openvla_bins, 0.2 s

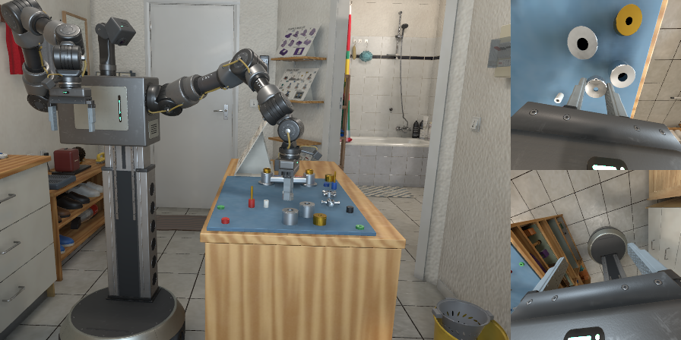R -564 -132 1249, -2 98 21, -100 -4 8, 110. L 104 79 1285, -3 98 21, -25 20 -95, 34. Base. Camera 1292, 3 -98 -21

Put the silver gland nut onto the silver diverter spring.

129 127 128 128 128 128 255 128 128 128 128 128 128 0 128 128 145
